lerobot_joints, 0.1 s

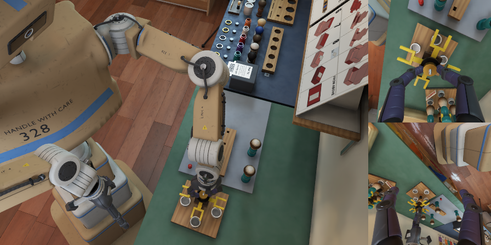R joints 114 0 -109 107 -54 10 33, 325 2 273, 6 21 -98, -97 25 0, 126, tips 0 -74 146, 0 74 147. L joints 99 19 -127 79 -58 14 25, 449 243 155, 0 0 -100, 58 81 0, 23, tips 0 21 146, 0 -19 146. Torso joints 618. Base. Camera 661 -63 1151, -39 38 -84, 66 75 2
{"right_j1.pos": 114.1, "right_j2.pos": 0.4, "right_j3.pos": -109.1, "right_j4.pos": 106.9, "right_j5.pos": -54.2, "right_j6.pos": 10.4, "right_j7.pos": 33.4, "right_grip.pos": 100, "right_thumb_x.pos": 0.0, "right_thumb_y.pos": -74.5, "right_thumb_z.pos": 146.1, "right_index_x.pos": 0.0, "right_index_y.pos": 73.7, "right_index_z.pos": 146.7, "left_j1.pos": 98.5, "left_j2.pos": 19.0, "left_j3.pos": -126.6, "left_j4.pos": 78.6, "left_j5.pos": -58.1, "left_j6.pos": 13.9, "left_j7.pos": 25.3, "left_grip.pos": 18, "left_thumb_x.pos": 0.0, "left_thumb_y.pos": 21.0, "left_thumb_z.pos": 145.7, "left_index_x.pos": 0.0, "left_index_y.pos": -18.8, "left_index_z.pos": 146.3, "t1.pos": 618.2, "forward.pos": 0.0, "left.pos": 0.0, "turn_left.pos": 0.0}

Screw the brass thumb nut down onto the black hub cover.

{"right_j1.pos": 114.2, "right_j2.pos": 0.5, "right_j3.pos": -108.9, "right_j4.pos": 107.0, "right_j5.pos": -54.3, "right_j6.pos": 10.5, "right_j7.pos": 33.4, "right_grip.pos": 100, "right_thumb_x.pos": 0.0, "right_thumb_y.pos": -74.4, "right_thumb_z.pos": 146.1, "right_index_x.pos": 0.0, "right_index_y.pos": 73.6, "right_index_z.pos": 146.8, "left_j1.pos": 98.9, "left_j2.pos": 19.2, "left_j3.pos": -126.6, "left_j4.pos": 79.4, "left_j5.pos": -58.0, "left_j6.pos": 13.4, "left_j7.pos": -3.3, "left_grip.pos": 7, "left_thumb_x.pos": 0.0, "left_thumb_y.pos": 12.3, "left_thumb_z.pos": 142.9, "left_index_x.pos": 0.0, "left_index_y.pos": -6.2, "left_index_z.pos": 141.6, "t1.pos": 616.8, "forward.pos": 0.2, "left.pos": 0.0, "turn_left.pos": 0.0}
